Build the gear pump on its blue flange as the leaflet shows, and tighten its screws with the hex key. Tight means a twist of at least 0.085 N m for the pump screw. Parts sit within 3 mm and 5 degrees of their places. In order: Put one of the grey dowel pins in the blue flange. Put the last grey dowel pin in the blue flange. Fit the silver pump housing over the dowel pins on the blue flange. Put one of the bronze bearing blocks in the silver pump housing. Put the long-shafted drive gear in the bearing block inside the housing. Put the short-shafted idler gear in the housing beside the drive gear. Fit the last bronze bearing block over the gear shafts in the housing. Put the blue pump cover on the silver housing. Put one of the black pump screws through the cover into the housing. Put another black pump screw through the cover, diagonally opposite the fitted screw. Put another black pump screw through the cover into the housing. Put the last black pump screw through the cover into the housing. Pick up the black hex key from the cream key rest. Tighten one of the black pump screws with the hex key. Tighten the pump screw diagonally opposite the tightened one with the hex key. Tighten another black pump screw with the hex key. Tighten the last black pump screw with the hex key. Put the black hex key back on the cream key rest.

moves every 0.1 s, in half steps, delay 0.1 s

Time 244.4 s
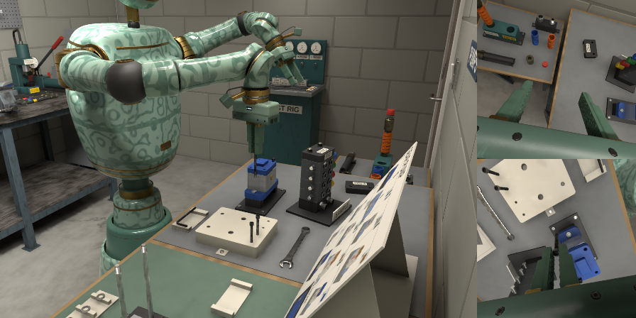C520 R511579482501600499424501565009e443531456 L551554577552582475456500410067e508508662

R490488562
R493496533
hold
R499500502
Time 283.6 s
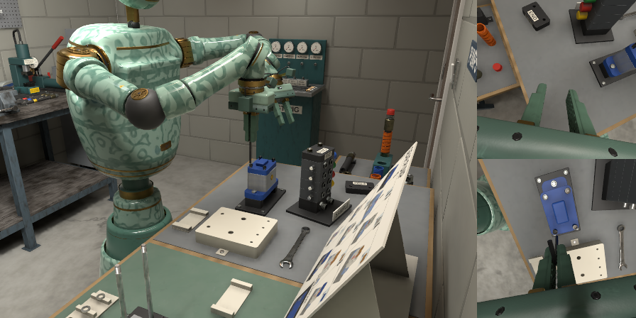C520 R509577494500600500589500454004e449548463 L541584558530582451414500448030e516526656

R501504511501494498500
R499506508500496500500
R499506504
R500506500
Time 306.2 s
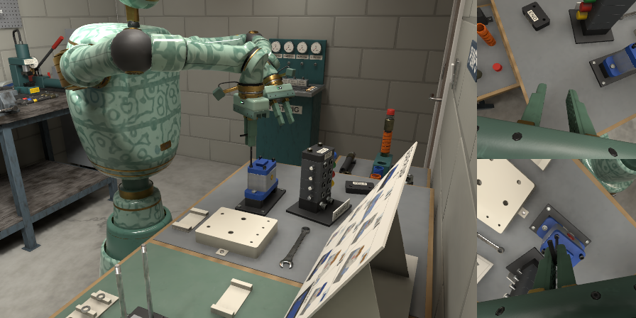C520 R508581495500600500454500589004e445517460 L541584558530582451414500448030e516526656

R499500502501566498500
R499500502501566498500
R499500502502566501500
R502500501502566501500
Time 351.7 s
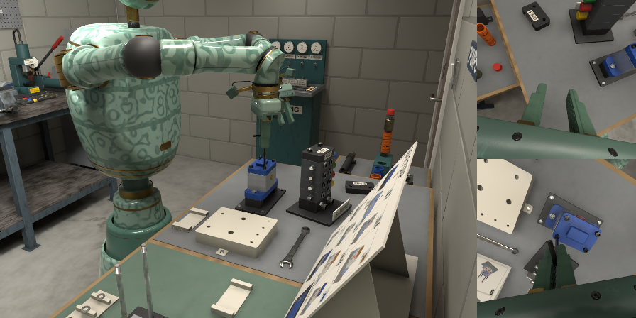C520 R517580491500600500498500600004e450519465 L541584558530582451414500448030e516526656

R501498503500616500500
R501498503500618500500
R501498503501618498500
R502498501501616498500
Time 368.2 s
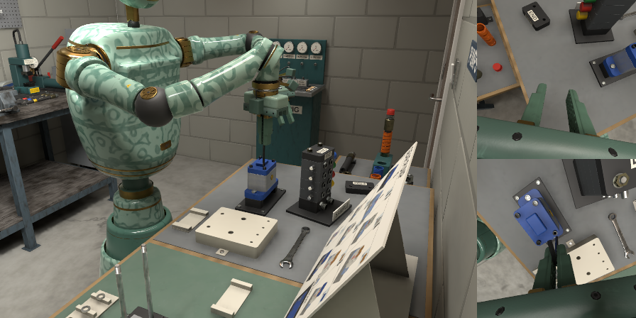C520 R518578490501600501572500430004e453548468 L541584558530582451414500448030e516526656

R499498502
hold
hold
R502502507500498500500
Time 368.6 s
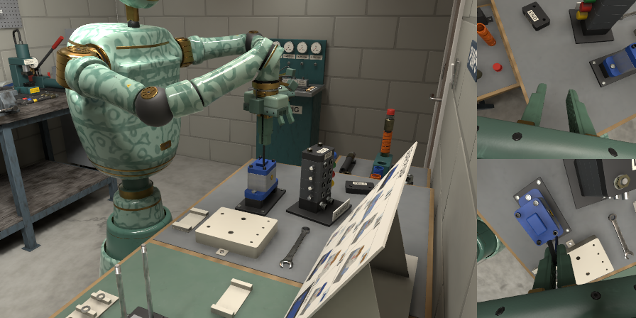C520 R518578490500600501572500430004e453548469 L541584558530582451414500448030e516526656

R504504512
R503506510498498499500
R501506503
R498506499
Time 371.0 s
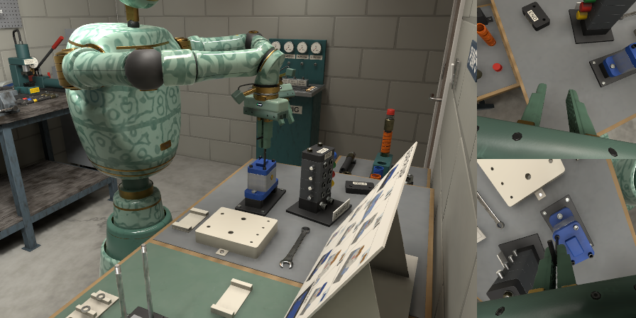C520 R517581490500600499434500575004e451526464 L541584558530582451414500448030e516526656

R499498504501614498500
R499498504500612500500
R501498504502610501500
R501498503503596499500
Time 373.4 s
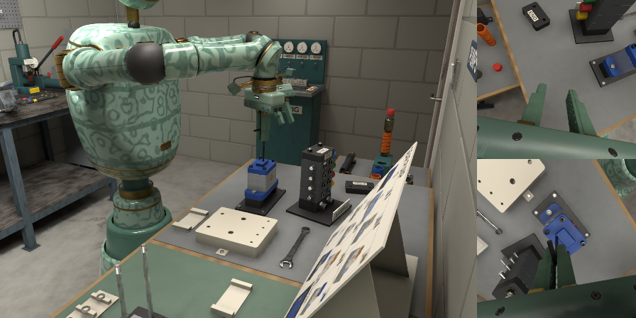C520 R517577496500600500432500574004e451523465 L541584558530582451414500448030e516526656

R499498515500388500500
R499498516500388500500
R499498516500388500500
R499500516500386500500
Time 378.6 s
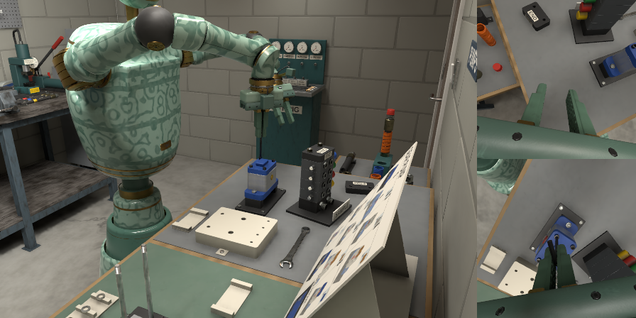C520 R516579510500600501592500539004e454506477 L541584558530582451414500448030e516526656

R498488499498462499500
R498492499500432500500
R496496499500404500500
R497500497500390500500
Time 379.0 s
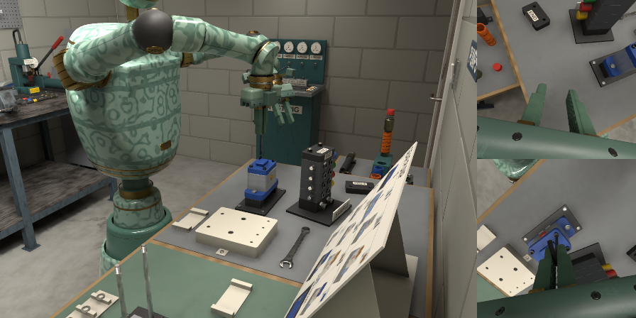C520 R516577510500600501570499571004e454508475 L541584558530582451414500448030e516526656

R497500497500386500500
R497500497500386500500
R498498495498386499500
R499498496498386499500
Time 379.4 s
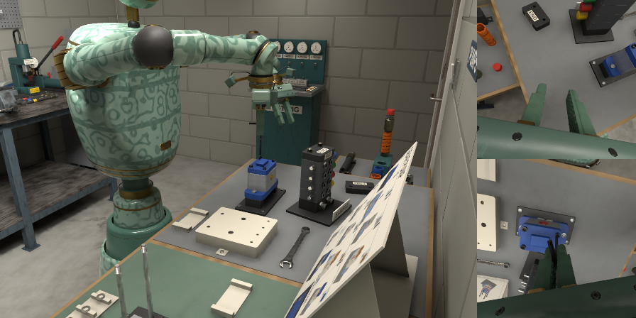C520 R515577509500600501492499600004e454516471 L541584558530582451414500448030e516526656

R501500498500390500500
R501500498500388500500
R499498496500388500500
R499498497500388500500
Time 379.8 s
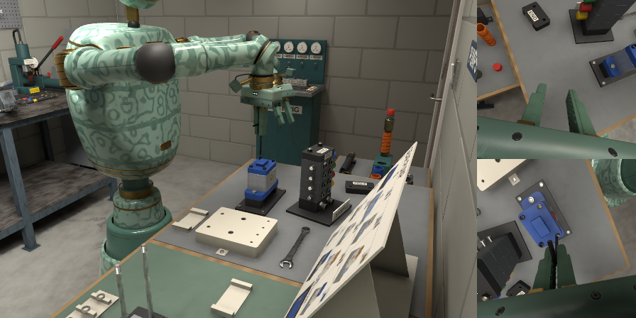C520 R516577509500600500420500560004e455524470 L541584558530582451414500448030e516526656

R501500498501388498500
R502500501499386497500
R502500501498388499500
R500500500500388500500
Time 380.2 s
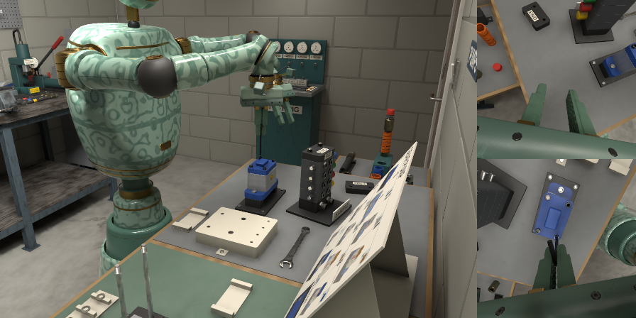C520 R516577508500600500402500479004e455531469 L541584558530582451414500448030e516526656

R500498500500388500500
R499498502501388498500
R499498502501388498500
R499500502498386499500
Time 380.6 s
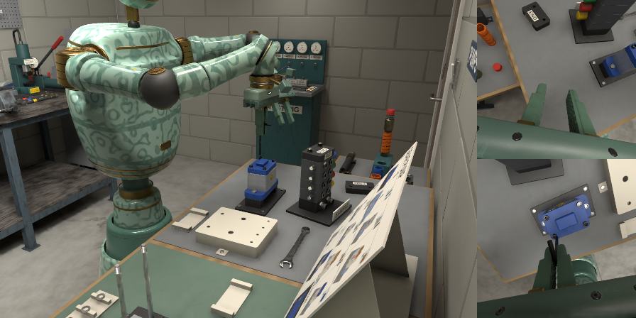C520 R516577508501600501461501408004e456540471 L541584558530582451414500448030e516526656

R499500502498386499500
R497500501500388500500
R497498501500388500500e499510502
R497498501500388500500e499498497
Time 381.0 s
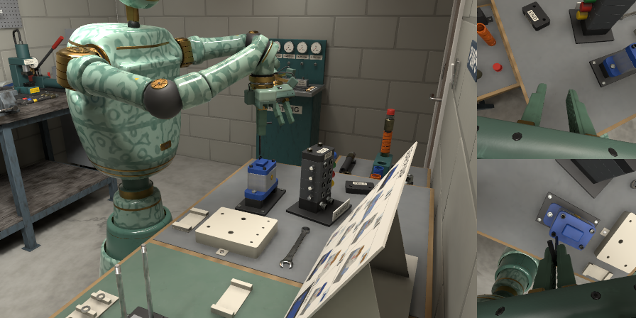C520 R516577509500600500544500410004e457545473 L541584558530582451414500448030e516526656

R497498501500394500500
R497498501500434500500
hold
R498500499500496500500
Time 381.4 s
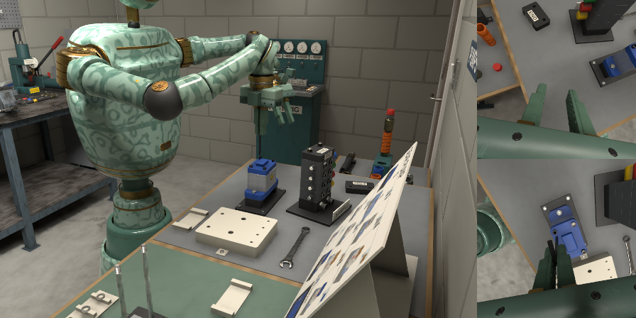C520 R516577509500600500582500443004e457546474 L541584558530582451414500448030e516526656

hold
hold
R502502507501502498500
R504506514
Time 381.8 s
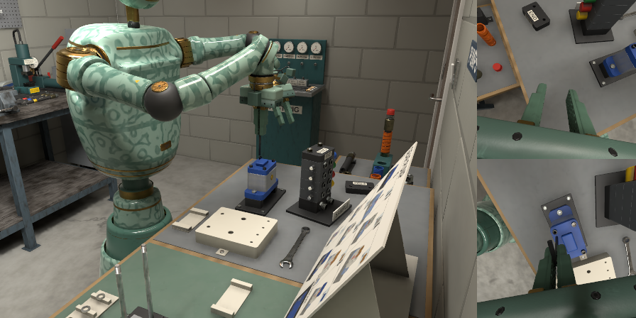C520 R516577509500600500582500443004e457546474 L541584558530582451414500448030e516526656

R502508511
R501508504
R498506499
R498504499
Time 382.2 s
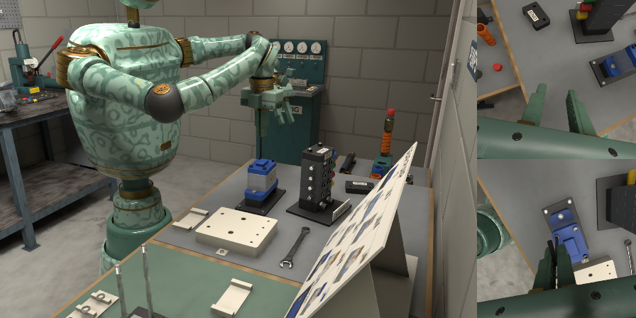C520 R517579511501600501582500443004e457548475 L541584558530582451414500448030e516526656

R500504500
R500504500500508500500
R500502500500550500500
R501500498500594500500
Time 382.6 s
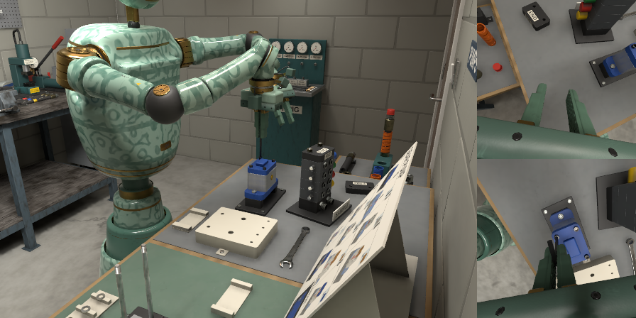C520 R517580510501600501572500430004e457547474 L541584558530582451414500448030e516526656

R501500498500612500500
R499500497500614500500
R499500497500618500500
R499500497499616502500
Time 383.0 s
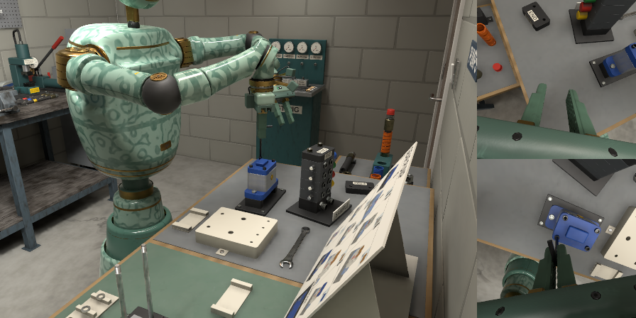C520 R517580510502600500505500400004e457542472 L541584558530582451414500448030e516526656

R499500497499618502500
R499500497500616500500
R497500497500614500500
R496500499500614500500
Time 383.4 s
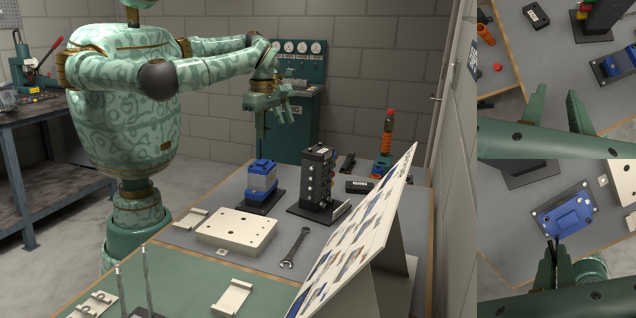C520 R517580510501600500426501433004e456533470 L541584558530582451414500448030e516526656

R496500499499618502500
R496500499501616503500
R496500501502618501500
R497500501500616500500
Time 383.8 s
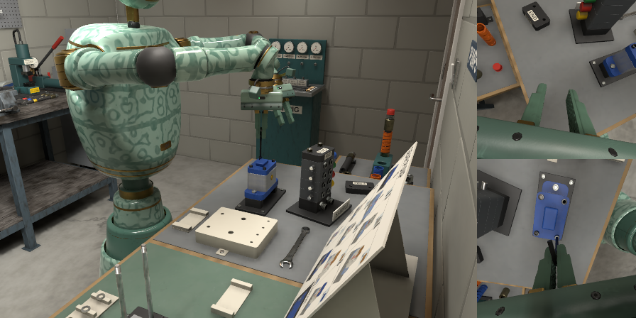C520 R516580509500600500401500515004e455526470 L541584558530582451414500448030e516526656

R497500501499614502500
R497500503499616502500
R497500503500616500500
R499500504500616500500
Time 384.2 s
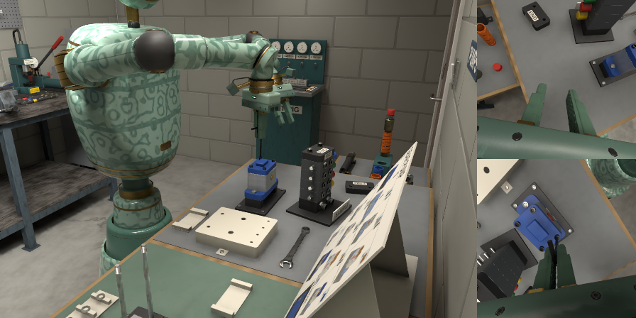C520 R515580510500600500448500585004e455518471 L541584558530582451414500448030e516526656

R499500502502618501500
R501500503502616501500
R501500503500616500500e499462521
R501500503500616500500
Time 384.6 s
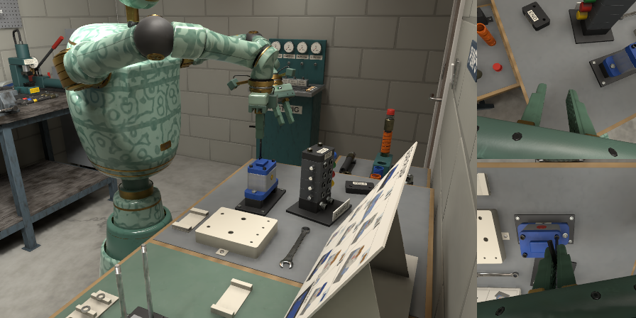C520 R515580510499600501533499595004e455511474 L541584558530582451414500448030e516526656

R501500503500618500500e500480513
R501498503500606500500e499496502
R502494501501562498500
R500490500501512498500
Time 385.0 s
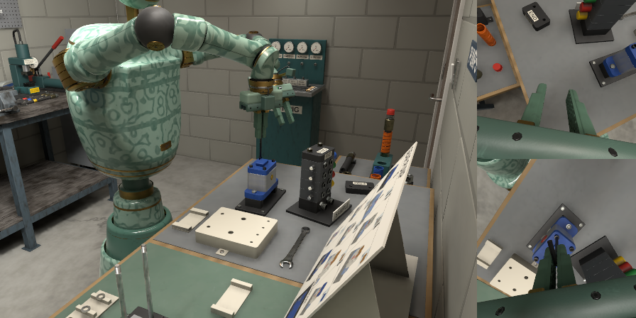C520 R516580511500600501591500540004e455506477 L541584558530582451414500448030e516526656

R500486500501480498500
R498488499500462500500
R496494499498432499500
R497498497498402499500
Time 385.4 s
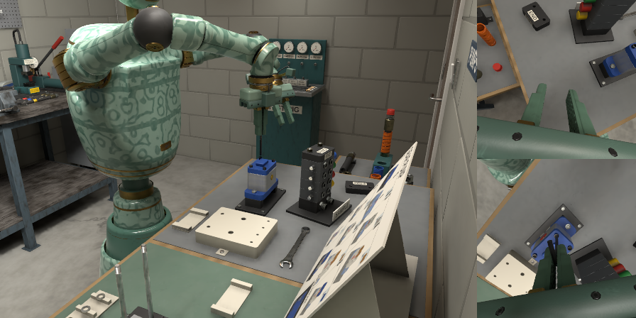C520 R516578510500600501575499566004e454508475 L541584558530582451414500448030e516526656

R497498497500390500500
R497498497500388500500
R499500497500388500500
R499500496498388499500
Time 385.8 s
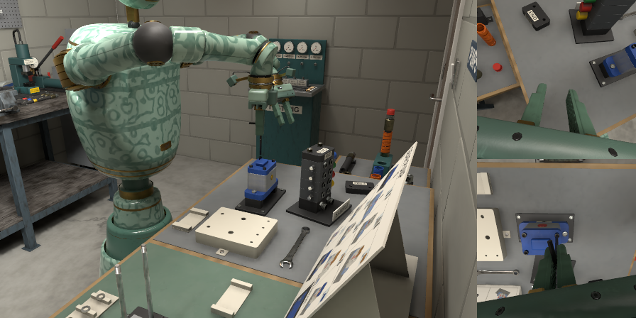C520 R515578510500600501501499600004e454516471 L541584558530582451414500448030e516526656

R499500496498388499500
R499498497498390499500
R499498497500388500500
R501500498500388500500
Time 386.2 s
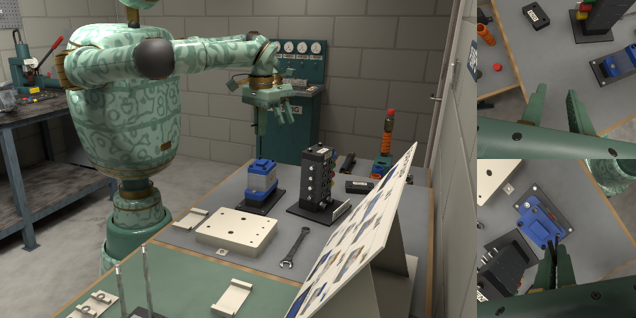C520 R515578509500600500433500574004e455522470 L541584558530582451414500448030e516526656

R501500496500388500500
R501500498499388497500
R500500500499386497500
R500500500498386499500
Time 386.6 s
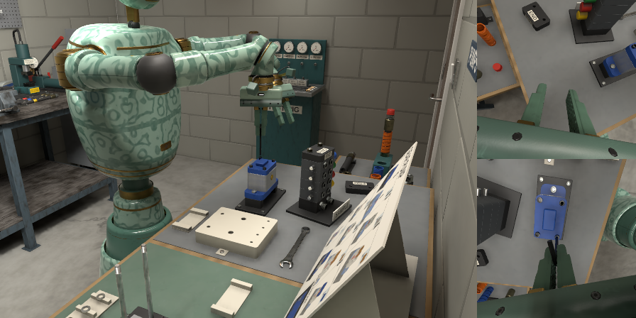C520 R516578508501600500401501487004e455531469 L541584558530582451414500448030e516526656

R502498501500386500500
R502498501500388500500
R500500500500386500500
R499500502499386497500
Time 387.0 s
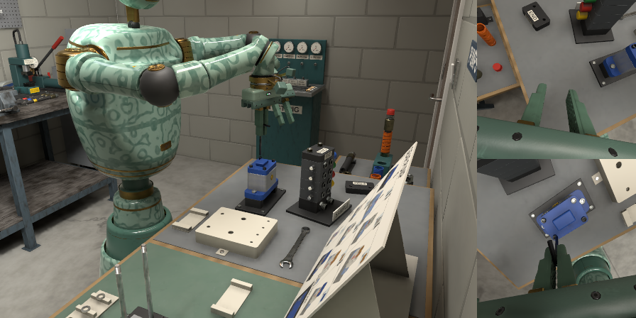C520 R516577508500600500436500423004e456537470 L541584558530582451414500448030e516526656

R499498502499386497500
R497498501500388500500
R497500501500388500500
R499500502500388500500e500514506
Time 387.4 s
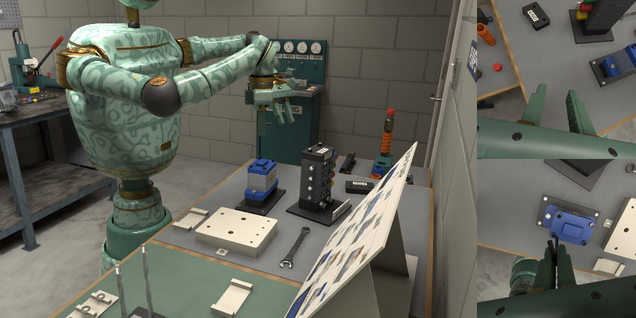C520 R516577508501600501517501401004e457543472 L541584558530582451414500448030e516526656

R497498501498388499500
R497498501501396498500e500504500
R497500501500434500500
R498498499
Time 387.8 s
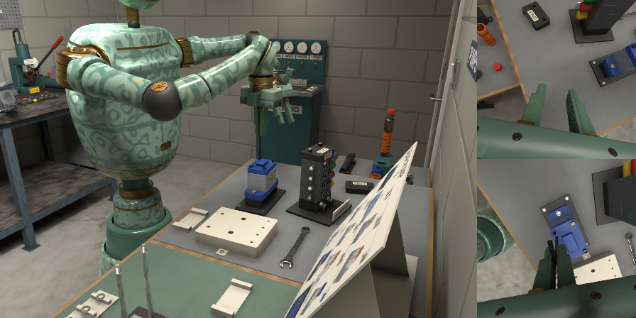C520 R516577509501600501583500444004e457546473 L541584558530582451414500448030e516526656

R497498501500498500500
hold
R499500502
R502502507500498500500
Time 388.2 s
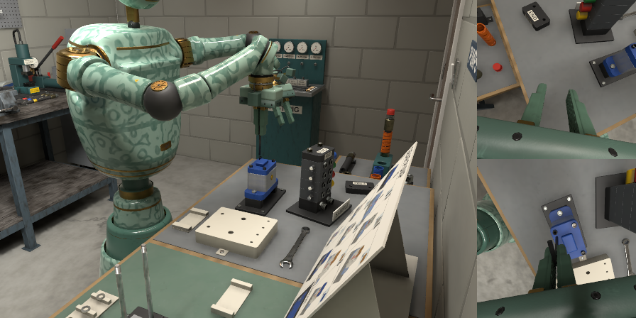C520 R516577509501600501584500445004e457546473 L541584558530582451414500448030e516526656

R502504513500496500500
R501506511
R501506504501498498500
R500506500
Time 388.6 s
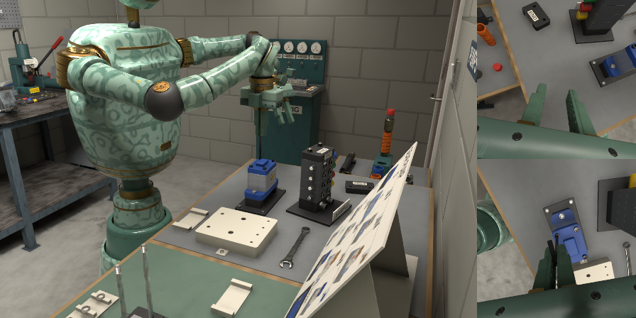C520 R516579511501600501585500447004e457547475 L541584558530582451414500448030e516526656

R498504499
R499504502
R499504502500508500500
R500504500500550500500
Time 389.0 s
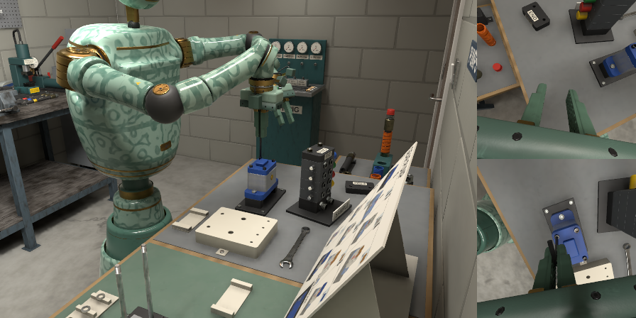C520 R516580511501600501584499446004e457548475 L541584558530582451414500448030e516526656

R501502498502594501500
R501498498502614501500
R501498498500616500500
R499498497499618502500
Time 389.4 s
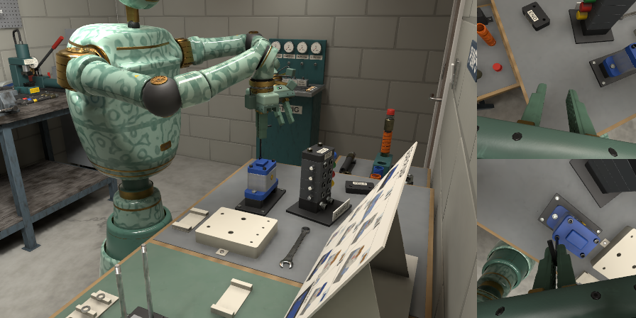C520 R517580510502600501530500405004e457543472 L541584558530582451414500448030e516526656

R499498497499616502500
R499498497500616500500
R496498499500618500500
R496498499500618500500
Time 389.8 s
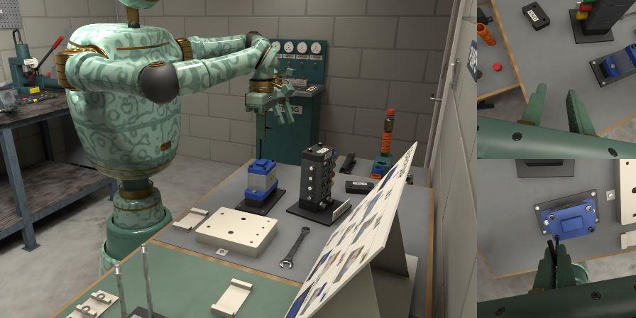C520 R517580510502600500436501423004e456533470 L541584558530582451414500448030e516526656

R496498499501618503500
R496498501501618503500
R496498501500616500500
R496498501500618500500
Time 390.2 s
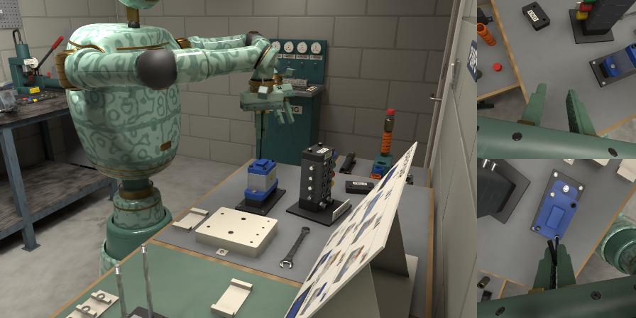C520 R516580509501600499400501501004e455525470 L541584558530582451414500448030e516526656

R497498501502620501500
R497498503501618503500
R497498503500616500500
R497498503500616500500
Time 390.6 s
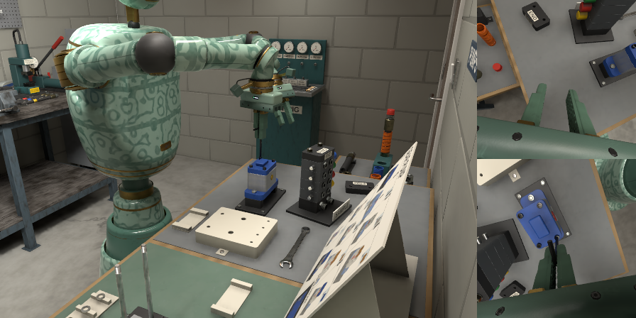C520 R516580510499600500430500572004e455519471 L541584558530582451414500448030e516526656

R499498504502616501500
R499498504502616501500
R499498504500618500500
R501498504500620500500
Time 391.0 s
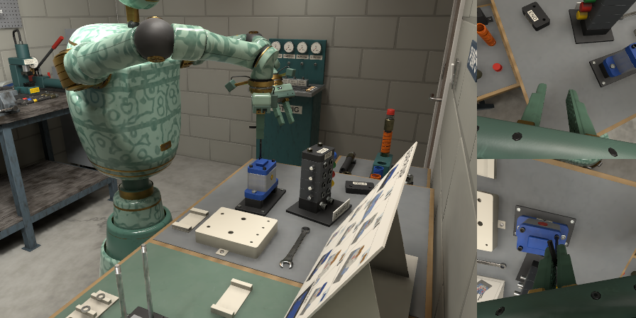C520 R515580510499600500511500599004e455512474 L541584558530582451414500448030e516526656

R501498504502618501500
R501498503502616501500e497484508
R501498503500606500500e501498503
R499494502501562498500
